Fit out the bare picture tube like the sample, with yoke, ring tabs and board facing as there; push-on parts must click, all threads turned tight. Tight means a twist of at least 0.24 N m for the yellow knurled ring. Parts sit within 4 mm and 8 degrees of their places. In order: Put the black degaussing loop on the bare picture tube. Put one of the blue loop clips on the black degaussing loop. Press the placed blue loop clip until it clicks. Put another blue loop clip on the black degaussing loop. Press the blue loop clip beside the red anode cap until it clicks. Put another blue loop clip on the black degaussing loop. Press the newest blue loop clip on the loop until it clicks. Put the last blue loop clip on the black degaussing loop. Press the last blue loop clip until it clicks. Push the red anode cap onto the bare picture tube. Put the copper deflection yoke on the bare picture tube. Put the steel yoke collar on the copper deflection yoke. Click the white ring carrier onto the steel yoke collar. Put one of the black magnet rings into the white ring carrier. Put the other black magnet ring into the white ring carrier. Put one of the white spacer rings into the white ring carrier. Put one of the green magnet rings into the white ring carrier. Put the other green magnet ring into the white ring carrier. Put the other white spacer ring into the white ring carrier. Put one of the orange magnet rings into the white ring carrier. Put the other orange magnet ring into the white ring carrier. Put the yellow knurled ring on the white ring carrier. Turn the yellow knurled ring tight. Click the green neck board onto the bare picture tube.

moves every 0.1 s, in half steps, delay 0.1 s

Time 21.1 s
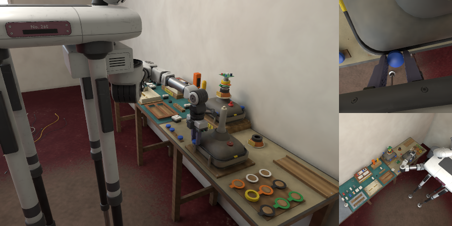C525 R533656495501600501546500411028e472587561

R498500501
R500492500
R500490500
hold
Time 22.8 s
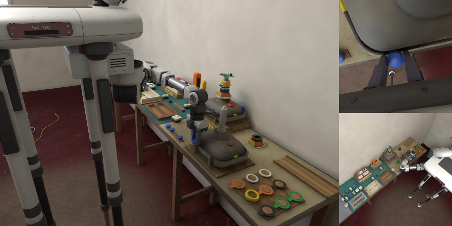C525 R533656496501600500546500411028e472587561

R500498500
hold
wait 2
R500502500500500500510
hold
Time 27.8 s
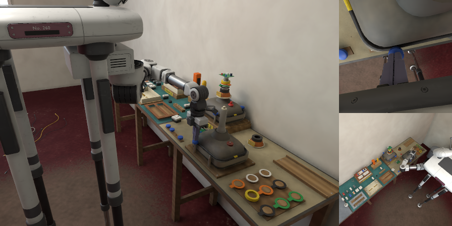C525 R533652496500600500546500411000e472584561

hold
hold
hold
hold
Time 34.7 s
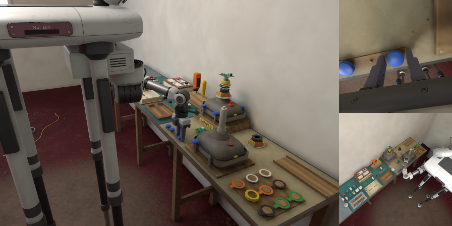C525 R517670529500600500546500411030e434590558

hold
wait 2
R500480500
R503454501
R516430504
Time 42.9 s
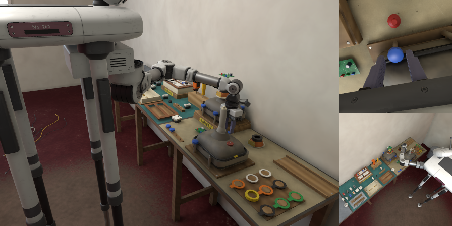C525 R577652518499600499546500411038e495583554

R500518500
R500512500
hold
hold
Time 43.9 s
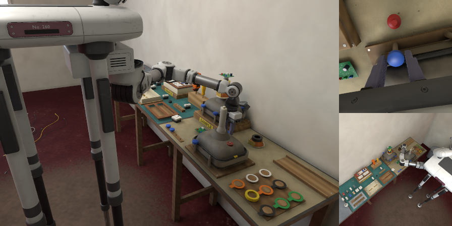C525 R577656518499600499546500411030e496585554

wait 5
R498502501
hold
hold
R498498501
R498496501
hold
hold
hold
R498492501
R498490501
hold
hold
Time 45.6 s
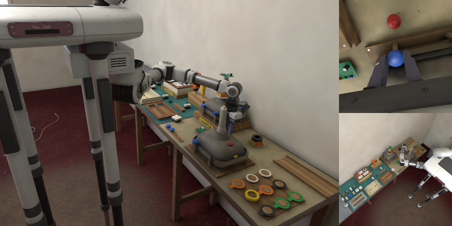C525 R577656518499600499546500411028e495585554

hold
R498496501500500500510
R498500501
R498502501
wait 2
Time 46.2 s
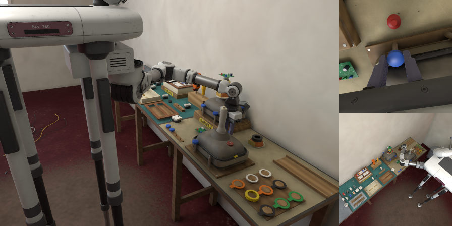C525 R577656519499600499546500411037e495585554

R500500500
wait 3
R498476504
R490454511500496500503
R464456533502486499500
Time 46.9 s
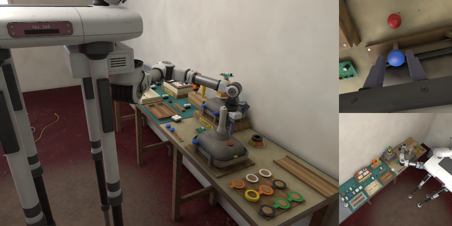C525 R577654519499600499546500411038e495584555

R436472557500476500500e423490528
R416492574500470500500
R408508579500466500500
R401518576501464502500
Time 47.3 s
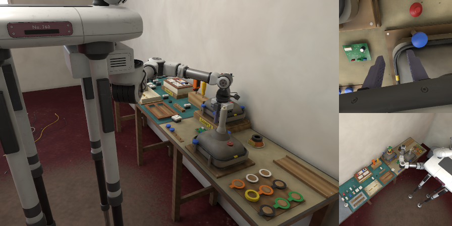C525 R565648529500600499559500419041e480581560

R397518569501464502500
R390518557500464500500
R383518545500464500500
R379518531500464500500e373504483
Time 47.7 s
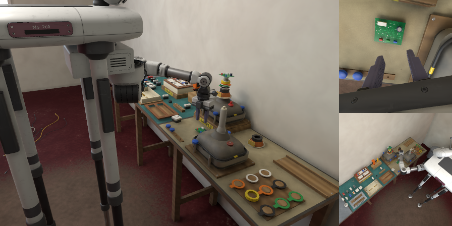C525 R542651544500600500578500438041e455581562

R378516523501464502500e375504475
R384514517501468502500e382502467
R394516515501472502500e393500462
R426522510500480500500
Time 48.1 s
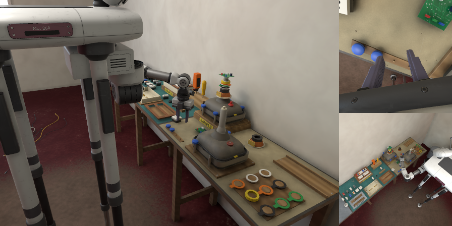C525 R516655549500600500592500460041e428582557

R459526506500488500500
R484518500
R496506500
hold
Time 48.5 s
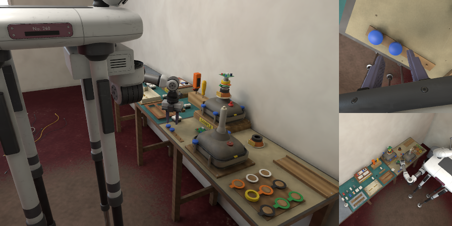C525 R505659550500600500595500470041e417583552

hold
R502516499
R500530500
R500538500
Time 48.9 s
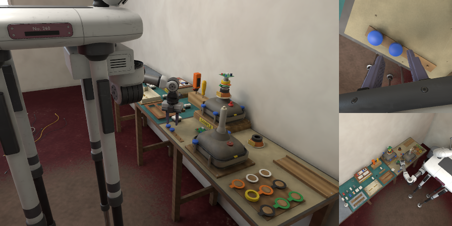C525 R505662550500600500595500470041e417584552

R501536502
R501532502
R500526500
R499516498
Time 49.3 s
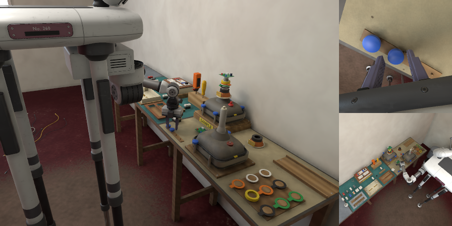C525 R505669551500600500595500470041e418587552

R500506500
hold
R500500500500500500476
hold
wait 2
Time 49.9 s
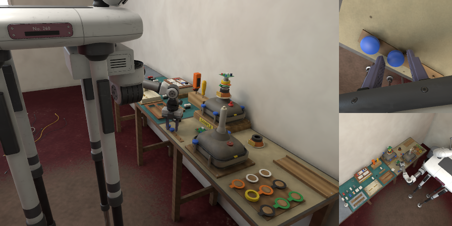C525 R505670550500600500595500470041e418589552

hold
hold
hold
hold
R502476499500500500490
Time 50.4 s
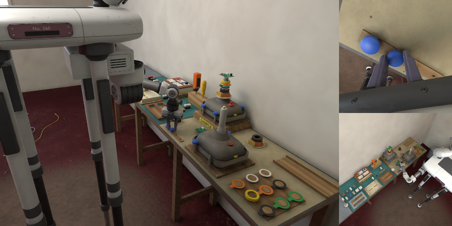C525 R505670550500600500595500470028e418589552

R508452498e501480502
R534438486500508500500e527478514
R566438474498516501500
R590448464499522503500
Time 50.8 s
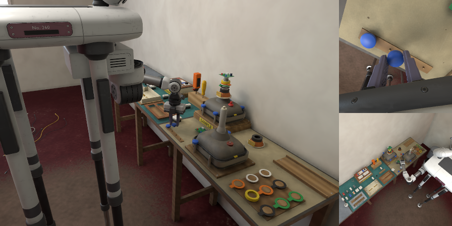C525 R510660548500600500594500466028e420585553

R605458457500524500500
R610462454499524498500
R609462452500526500500
R607462449500526500500
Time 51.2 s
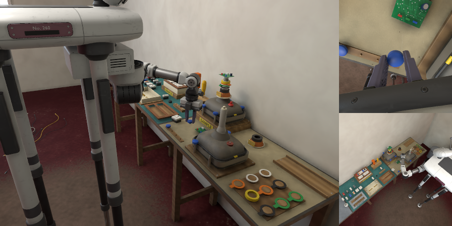C525 R533651540499600500587500450028e443581561

R606462443499526498500e616490502
R600462437499526498500e617492492
R597462432502526499500e613490485
R594462427502526499500
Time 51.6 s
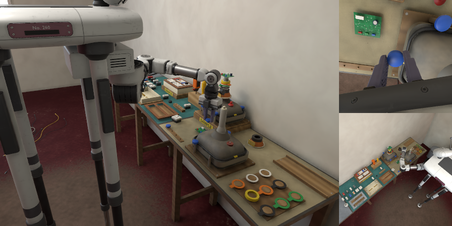C525 R555643527499600500575500434028e469578562

R589460420499526498500
R585460416499526498500
R580464412500526500500
R581474409500526500500
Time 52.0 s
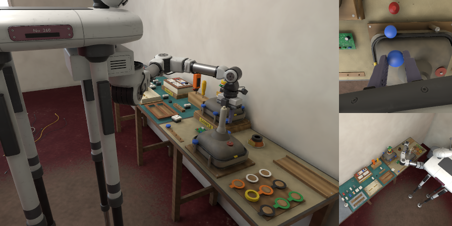C525 R572635513500600500563500423028e493575555

R577490411500524500500
R561528430499518498500
R542562453499514498500
R522570478
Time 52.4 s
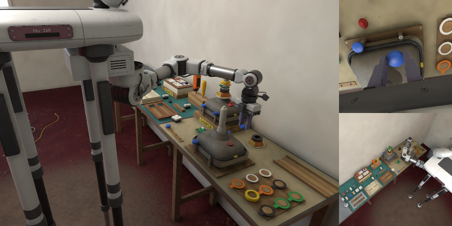C525 R589636494499600500548500412028e513575544

R508556493
R500530500
hold
hold
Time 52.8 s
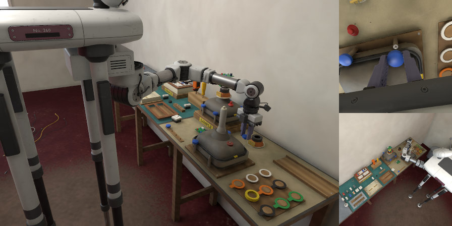C525 R591645492500600500546500411028e516581542

R500514500
R500528500
R500534500
R500532500
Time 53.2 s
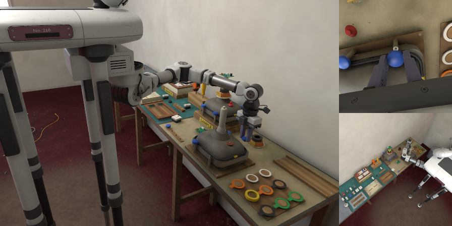C525 R591649492499600500546500411028e516582542

R502526499
R500522500
R500520500
R500518500
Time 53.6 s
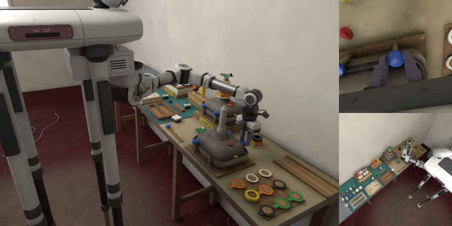C525 R591655492500600500546500411028e517585541

R500510500
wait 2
R500504500
R500502500498500501510
R500500500
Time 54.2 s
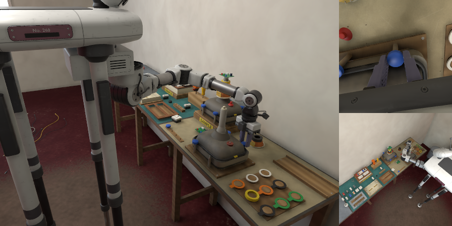C525 R591655492500600500546500411028e517585541

hold
hold
hold
hold
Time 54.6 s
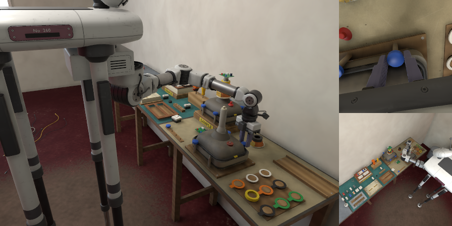C525 R591655492499600499546500411038e517586541

R500498500
R500490500
R500484500
R500484500
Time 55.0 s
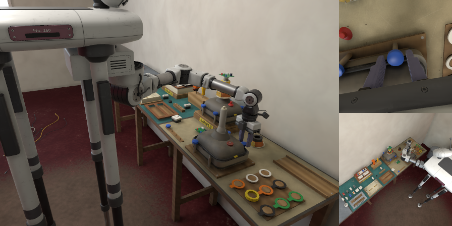C525 R591654492499600499546499411038e516585541

R500490500
R500494500
hold
hold
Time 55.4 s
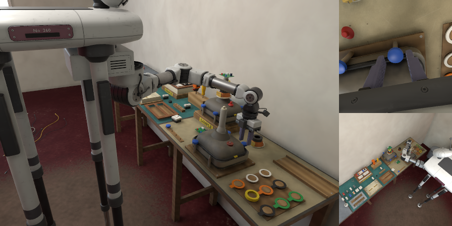C525 R591652492500600499546499411038e516584542

R498502501501500502462
hold
R500500500500500500500
hold
hold
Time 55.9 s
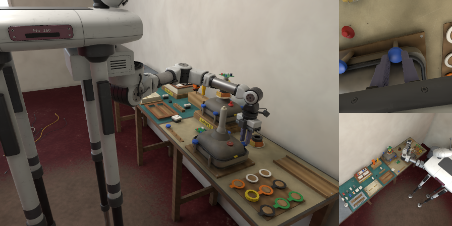C525 R591652492499600500546500411015e517584541

hold
hold
R500504500
R500508500
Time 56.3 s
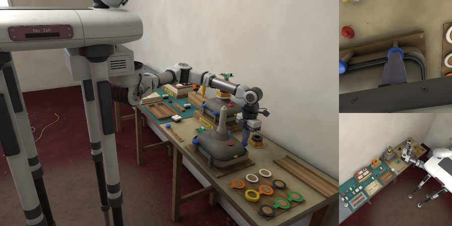C525 R591652492499600499546500411000e516584541

R500518500
R500528500
R500540500
R500548500
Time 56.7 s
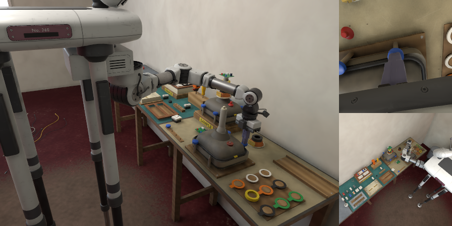C525 R591653492500600500546500411000e517584541

R500548500
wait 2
R500546500
R500534500
R500518500
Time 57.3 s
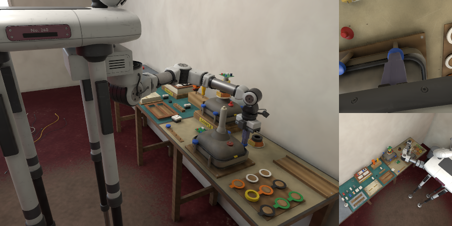C525 R591653492500600500546500411000e517585541

R500504500
R500494500498500501538
R500492500
hold
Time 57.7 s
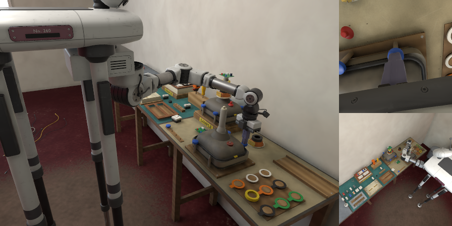C525 R591653492499600499546500411000e517584541

hold
hold
hold
hold
